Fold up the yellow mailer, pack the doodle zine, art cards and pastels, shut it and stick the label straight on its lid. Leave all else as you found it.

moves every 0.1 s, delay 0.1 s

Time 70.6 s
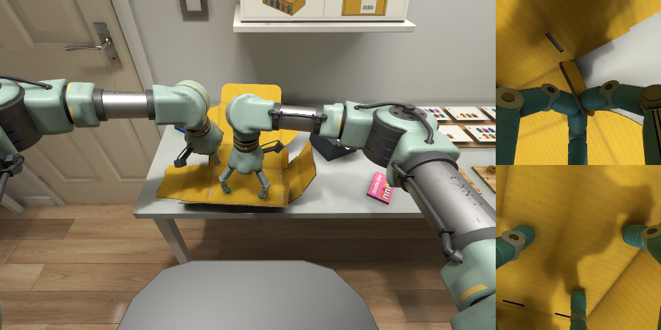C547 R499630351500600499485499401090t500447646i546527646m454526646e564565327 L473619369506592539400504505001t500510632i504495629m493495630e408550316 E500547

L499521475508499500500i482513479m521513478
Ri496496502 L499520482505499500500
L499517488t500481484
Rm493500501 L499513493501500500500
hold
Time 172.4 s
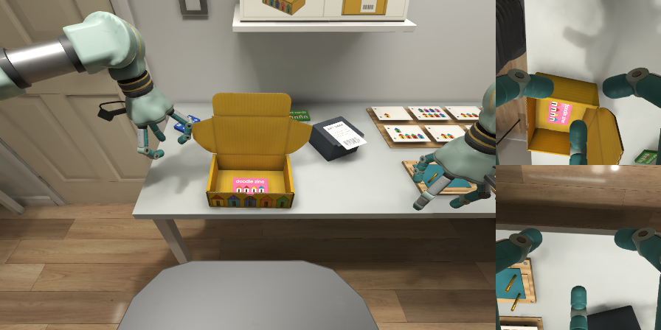C548 R602605325499600500410500543076t500454647i540523647m460523647e641540268 L451597353514599499433510574049t500532633i528484634m472484633e392541305 E500547

hold
hold
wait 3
R498498499
hold
hold
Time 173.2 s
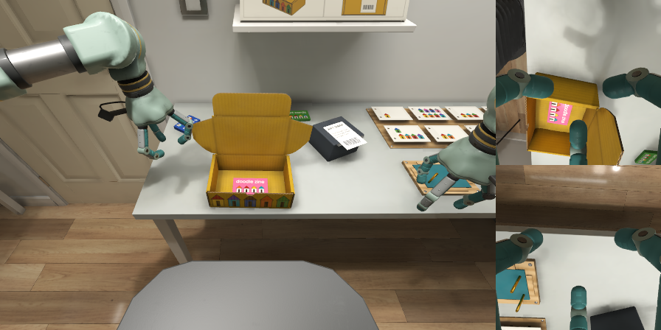C548 R603605325500600500410500543076t500455647i540523647m460523647e642541266 L451597353514599499433510574049t500532633i528484634m472484633e392541304 E500547

R498498499
hold
hold
B501499504
B504496514
B509492528
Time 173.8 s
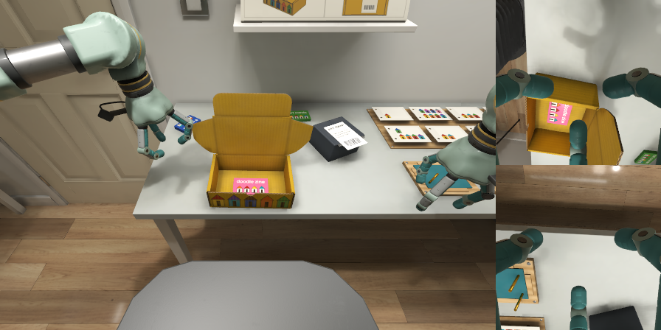C548 R602604325500600500410500543076t500455647i540523647m460523647e642541266 L451597353514599499433510574049t500532633i528484634m472484633e392541305 E500547

B514488543
B518485556
B521482567
B524480574
B525479578
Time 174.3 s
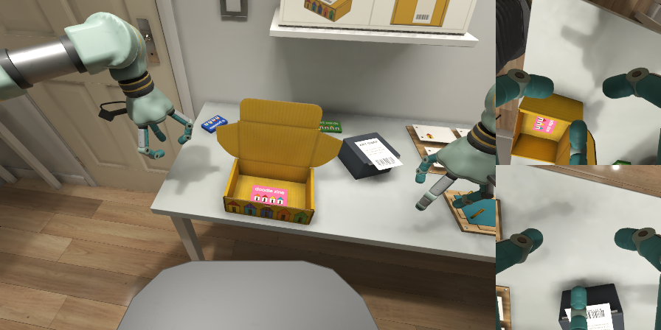C548 R602605325500600500410500543076t500455647i540523647m460523647e641541262 L451597353514599499433510574049t500532633i528484634m472484633e393541307 E500547

B526480578
B524481575
B522482569
B519484559
B515487547
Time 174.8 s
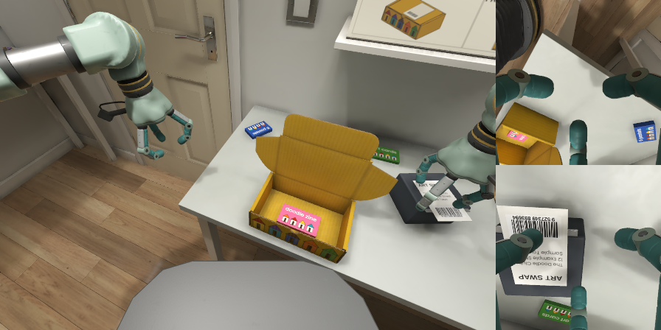C548 R602604325500600499410500543076t500455647i540523647m460523647e641540262 L451597353514599499433510574049t500532633i528484634m472484633e393541305 E500547

B510491532
B505496517
hold
hold
hold
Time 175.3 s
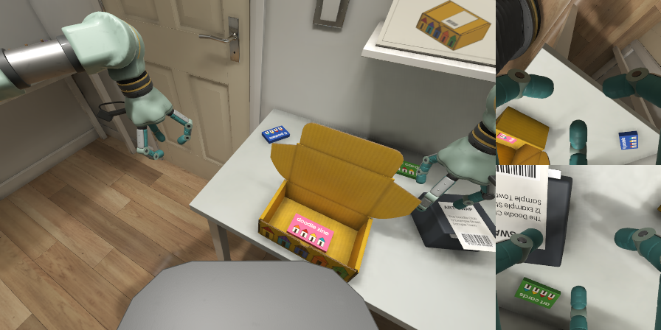C548 R602604325500600500410500543076t500455647i540523647m460523647e641541266 L451597353514599499433510574049t500532633i528484634m472484633e392541304 E500547

hold
hold
hold
hold
hold
